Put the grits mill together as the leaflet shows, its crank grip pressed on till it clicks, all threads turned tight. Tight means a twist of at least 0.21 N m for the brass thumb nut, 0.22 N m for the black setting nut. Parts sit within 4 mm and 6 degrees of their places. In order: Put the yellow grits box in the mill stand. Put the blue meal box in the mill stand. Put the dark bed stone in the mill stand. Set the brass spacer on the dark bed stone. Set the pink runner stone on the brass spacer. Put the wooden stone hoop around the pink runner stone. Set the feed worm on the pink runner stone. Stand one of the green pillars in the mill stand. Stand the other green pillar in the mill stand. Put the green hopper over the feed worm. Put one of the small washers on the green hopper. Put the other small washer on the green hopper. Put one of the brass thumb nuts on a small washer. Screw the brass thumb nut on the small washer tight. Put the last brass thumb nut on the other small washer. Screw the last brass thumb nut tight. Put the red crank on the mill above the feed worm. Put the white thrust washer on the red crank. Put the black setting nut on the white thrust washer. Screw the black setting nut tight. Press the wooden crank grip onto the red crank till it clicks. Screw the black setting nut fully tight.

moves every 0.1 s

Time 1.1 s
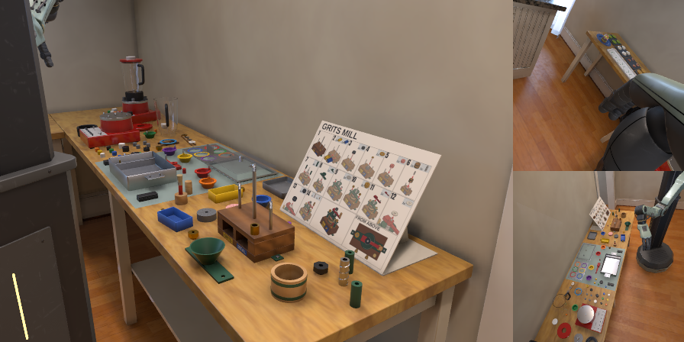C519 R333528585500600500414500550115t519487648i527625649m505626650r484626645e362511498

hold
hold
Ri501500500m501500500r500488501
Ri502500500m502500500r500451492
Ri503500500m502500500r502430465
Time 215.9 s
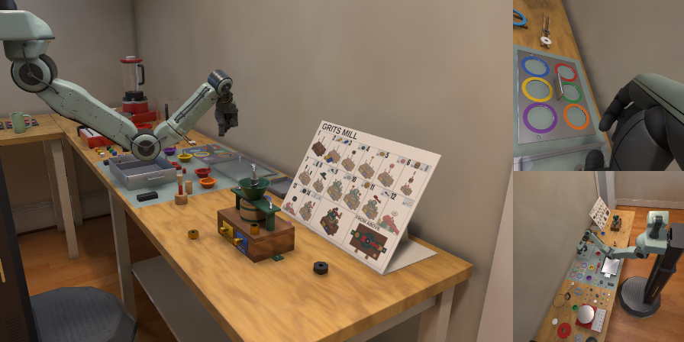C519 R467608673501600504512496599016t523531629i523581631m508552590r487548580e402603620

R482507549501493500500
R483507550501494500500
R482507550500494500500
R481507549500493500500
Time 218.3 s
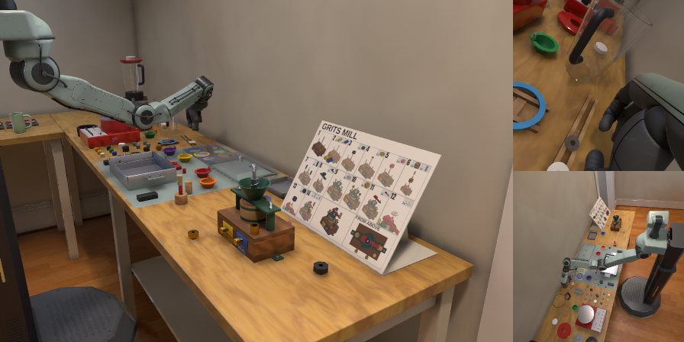C519 R423624755498600504459495591016t523531629i523581631m508552590r487548580e386587664

R488523502
R490522502
R493518501
R496515501
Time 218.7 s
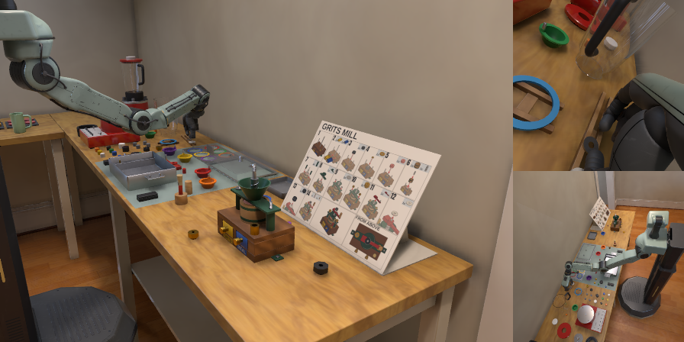C519 R419633756498600504459495591016t523531629i523581631m508552590r487548580e382592663

R498512500
R499507499
hold
Rt500500501
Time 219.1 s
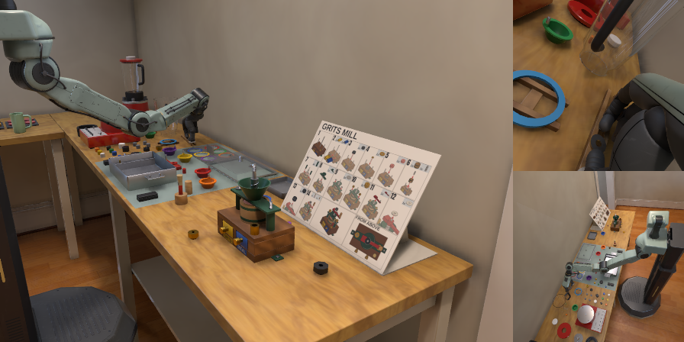C519 R418636756498600505459495591016t522532628i523581631m508552590r487548580e382593663

Rt500501501i500498500
Rt500504501i501495500
R500502500501500500500t500504500
Rt500503500i500495500
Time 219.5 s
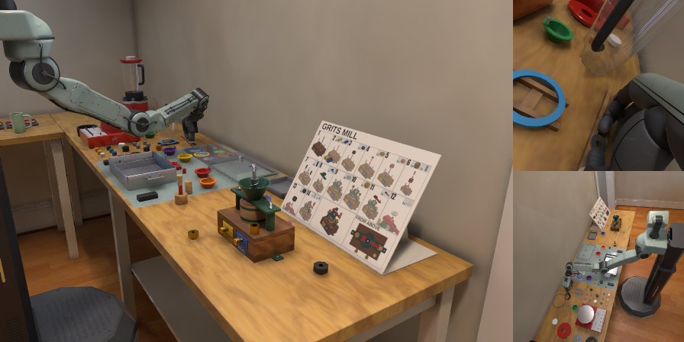C519 R418636756498600505459495591010t522535629i524577631m508552590r487548580e382594663

Rt500502500i500495500
Ri500495500
Ri500498500
Rt500500499i500498498m500500499
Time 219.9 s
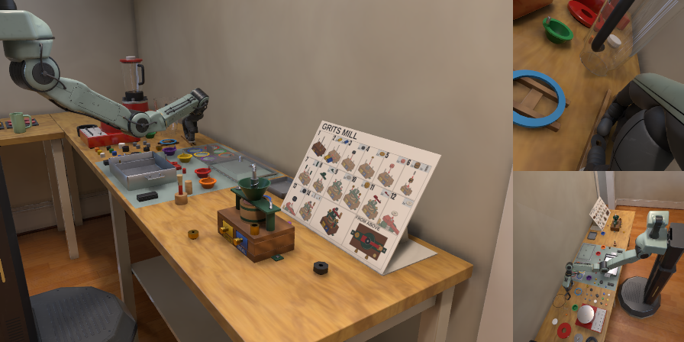C519 R418636756498600505459495591008t522536629i524574631m508552590r487548580e382594663

Rt501502498i501496497m500500496r500500497
Rt501503498r500500496
Rt500504499i501494498m500500496
R500501500m500500496r500500496
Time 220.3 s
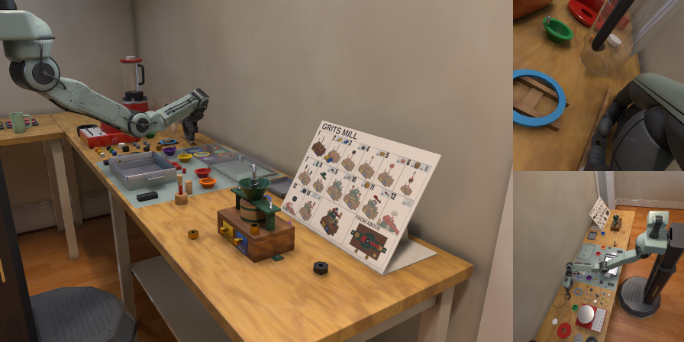C519 R418636756498600505459495591007t523537628i524574630m508552585r487548576e382594663

Rm500500496
Rm500500496r500500497
Rm500500496r500501497
R500500500
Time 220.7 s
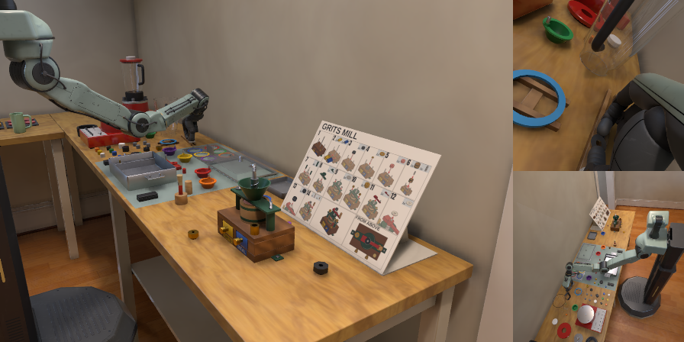C519 R418636756498600505459495591008t522536628i524573631m508553580r487549572e382594663

R500496500m500500497r500501497
R501492500i501495498m500501497r500501497
R501489499t500502499i500497499m500501498r500501498
R502489496i500498499m500500502r500501501
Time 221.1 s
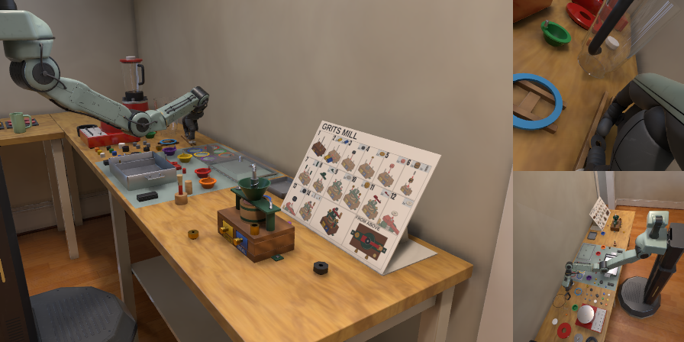C519 R418633756498600505459494591008t522536629i524573631m508553576r487550568e382593663

R507491489500501500500m500500504r500500503
R514492480500502500500
R521492469500503500500m500500502r500499502
R526491461500503501500
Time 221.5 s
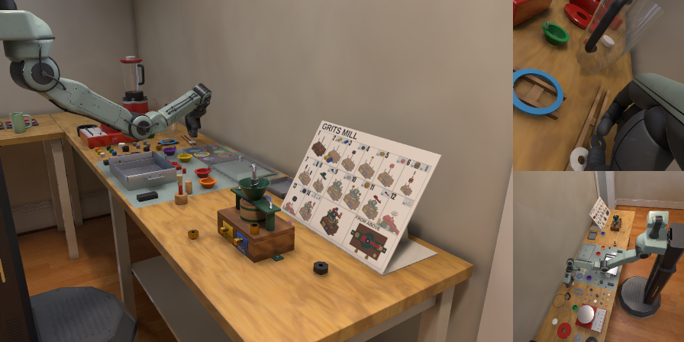C519 R424629747499600506462494592008t522536629i524573631m508553580r487550572e384596658

R528491457499504501500
R529490457499504500500i501497499
R529490456499504500500t501503498m500500499r500501499
R530490456500504500500t501504498i501496498m500500498r500501498
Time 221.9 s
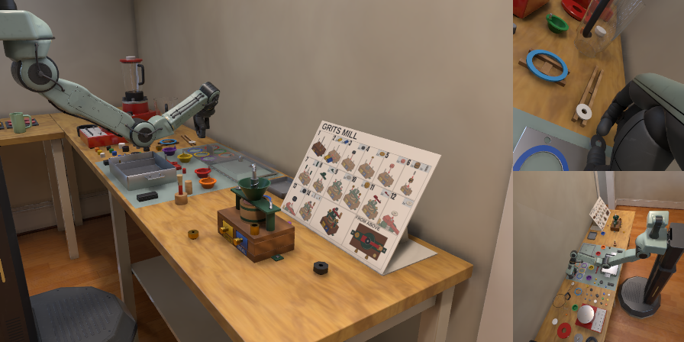C519 R437625729499600506468494594008t522536629i524573631m508553581r487550572e390600648

R530490456500504501500m500501497r500501497
R529491456499504501500t500505498i500495498m500501497
R529490456499504500500r500501498
R529490456499504500500m500500498
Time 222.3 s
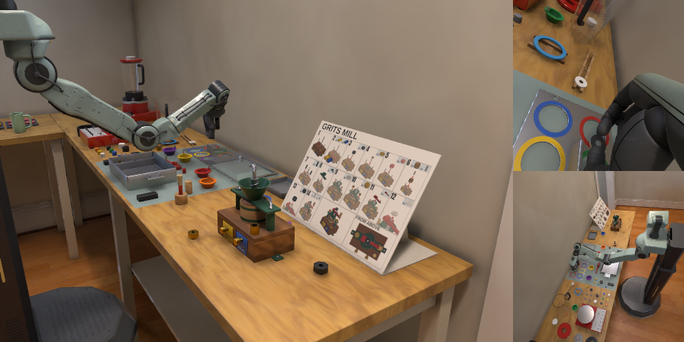C519 R450621709499600506474494596008t523536629i524573631m508554577r487551569e396600638

R529490456499504500500t500504498
R529490456499504500500t501503499i501496498
R528491455500504500500m500500501
R526492454500505500500t500501499i500498499m500499503r500499502
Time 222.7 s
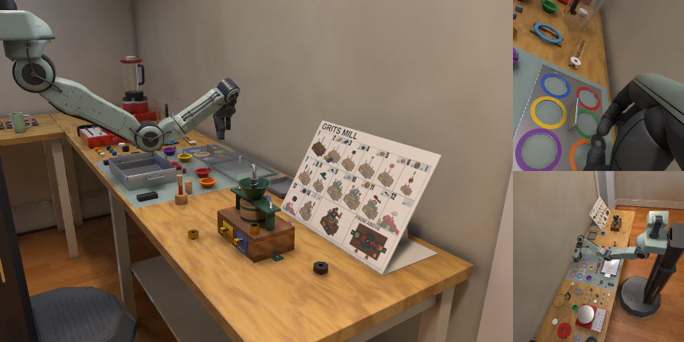C519 R463616690499600506480494598008t523536629i524573631m508554576r487552568e403598628

R524494452499506500500m500499504r500499503
R521495451499506500500m500499504r500499503
R518498450499507500500r500499502
R515499449500508500500
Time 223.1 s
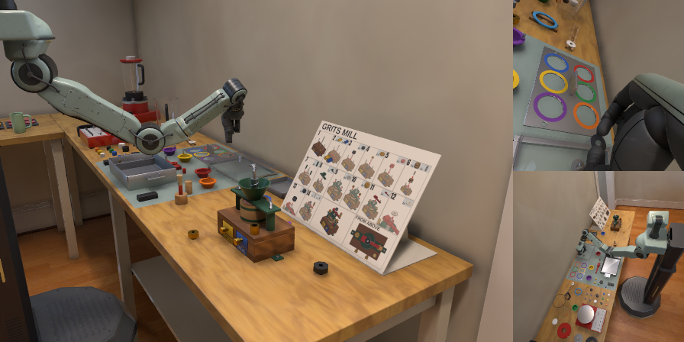C519 R473614668500600506489494599008t523536628i524573631m508553581r487550571e407597617

R512501448500508500500
R509503448499509500500
R507505448499509500500
R505506447500510500500t500502499i501497498
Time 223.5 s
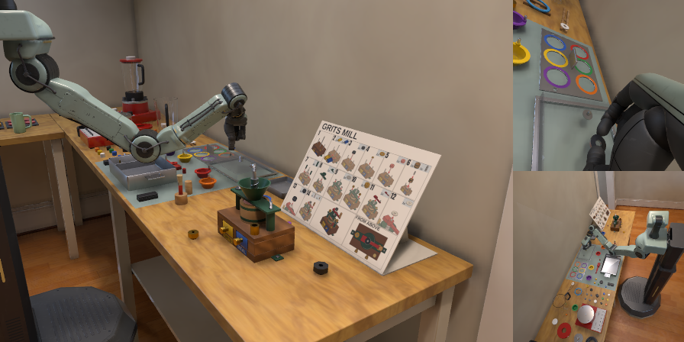C519 R477615645500600506503494600008t523536628i524573631m508553581r487550572e406601605

R504506447500510500500
R505506447499510500500
R505506447499510500500
R504506447499510500500i500498499
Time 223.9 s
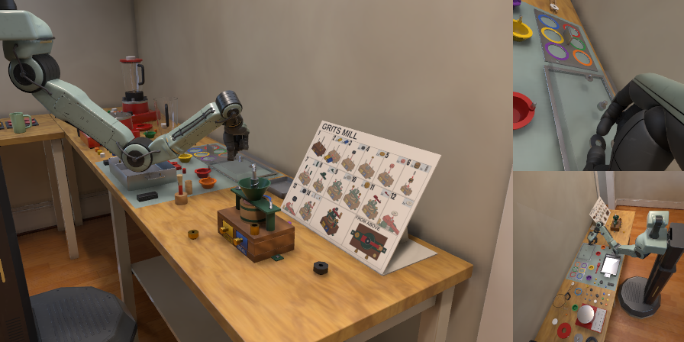C519 R480618622501600506518494598008t523536629i524573631m508553581r487550572e404605592

R504506447499510500500
R504506447500510500500
R503506447500510500500r500500501
R501506447499510500500
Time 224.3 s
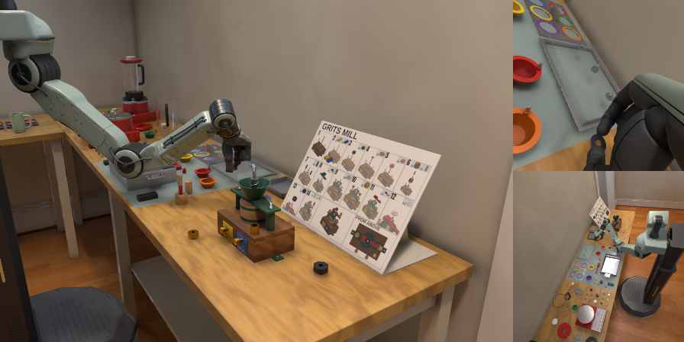C519 R482621598502600506533494594008t523536628i524573631m508553581r487550572e401606581

R498505448499511500500
R494504448499511500500
R489503448500512500500
R485503449500513500500
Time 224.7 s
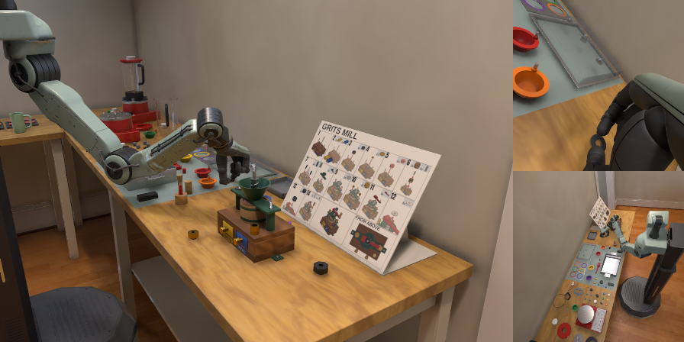C519 R479623575503600505549494587008t523536628i524573631m508553581r487550573e396607570

R480502451499513500500
R476501453499513501500
R472500455500513501500i501497499
R469500457500514500500m500500499r500500499
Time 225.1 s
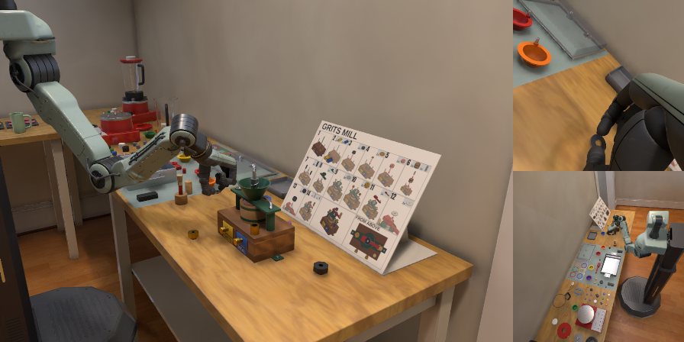C519 R469623554504600505566494575008t523536628i524573631m508553581r487550573e387612562

R468499458499514500500t500503498i501496498m500501498r500501498
R467499458499514501500t500504498m500501497r500501497
R467499458500514501500i500495498m500501497r500501497
R467499458500514500500r500501497
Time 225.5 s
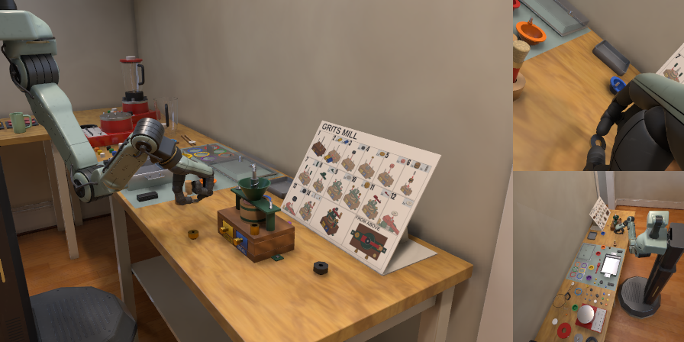C519 R455623535505600504580494559008t523537628i524573631m508554578r487551570e377616556

R466499458499514500500m500500498
R466499459499515501500
R467499459500515501500
R467500458500514501500
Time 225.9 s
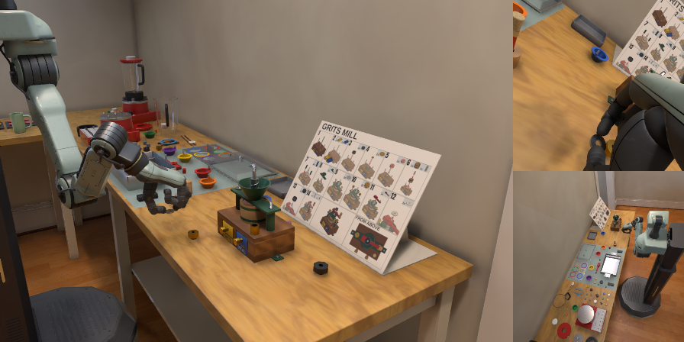C519 R441623516506600502592494540008t523537628i524573631m508554576r487552568e367619550

R467500458500514501500
R467499458499515501500
R467499458499515500500i501496498
R467499458500514500500i501495498
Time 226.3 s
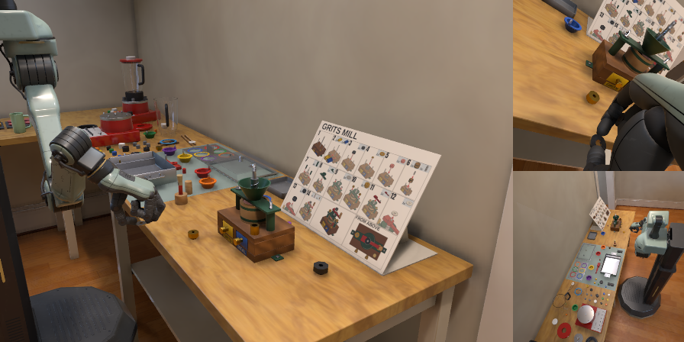C519 R426622497506600501598494518008t523537628i524573631m508554576r487552568e358619544

R467499458500514501500
R467499458499514501500
R467498459499514500500
R470498462499513500500
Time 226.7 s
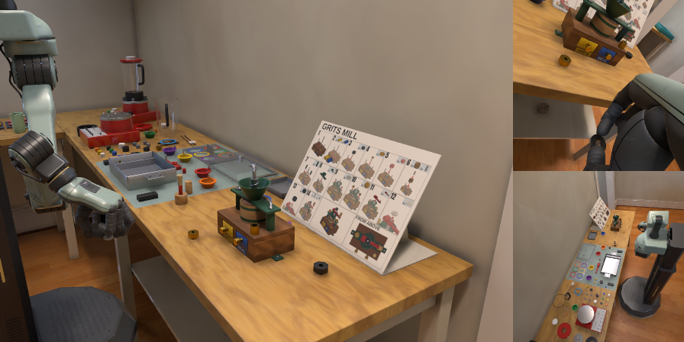C519 R412622479506600500600494497008t523537628i524573631m508554576r487552568e351617538

R481499477
R494500493499502501500
hold
Rt500502499i501497498m500500501
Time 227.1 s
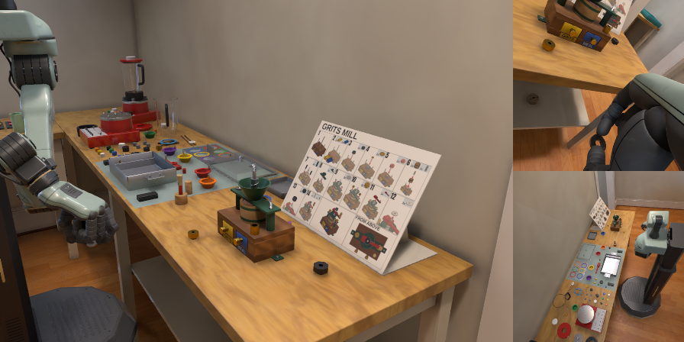C519 R407622473505600499599495490008t523537628i524573631m508554576r487552568e349616536

R500500501500500500500i500497499m500500503r500499502
R500500500m500499504r500499503
R495500494500502500500r500499504
R486499482500506500500t500501499m500500502
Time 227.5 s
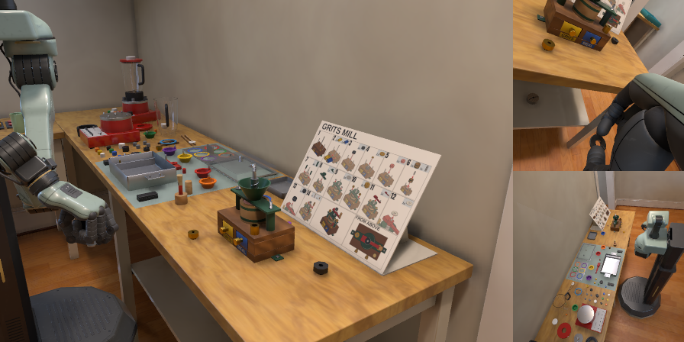C519 R406622472505600499599495489008t523537628i524573631m508553580r487550571e349616536

R481499476500508500500
R484499480500506500500
R490500488500504500500
hold
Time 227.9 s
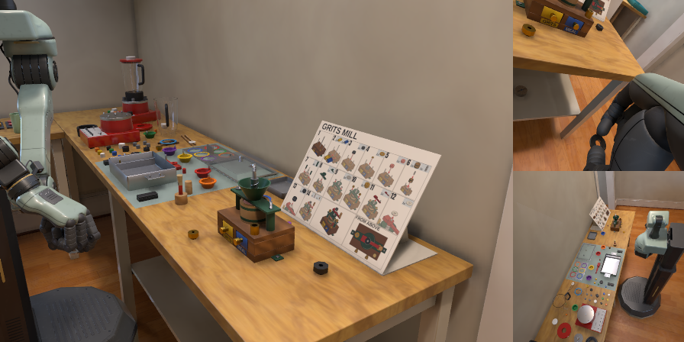C519 R400622463505600499598495480008t523537628i524573631m508553581r487550572e346614532

hold
hold
hold
R500498500
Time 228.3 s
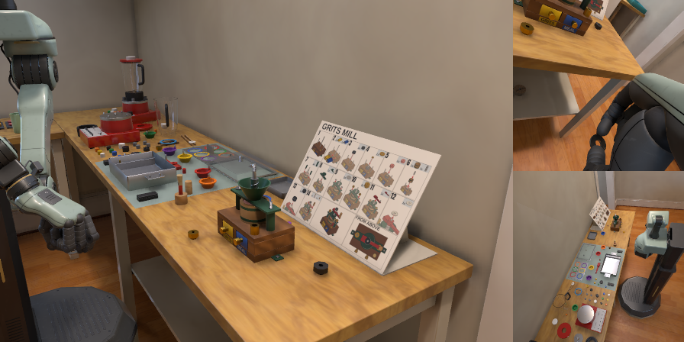C519 R400622463505600499598495480008t523537628i524573631m508553581r487550572e346614532

R500494500e500495500
R500489500e500489501
R500484500e500484501
R500480500e500481500
